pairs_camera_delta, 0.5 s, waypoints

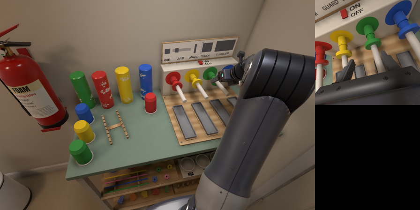R 321 -125 783, -17 9 98, 98 -7 18, 72. Base. Head -12 44. Camera 637, 0 -72 -70

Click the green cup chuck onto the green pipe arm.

position x=-134 y=+44 z=-78 rotation rx=-18.2 ry=-4.6 rz=+22.2 grip=+14 | base forward=+0 left=+0 turn_left=+0.0
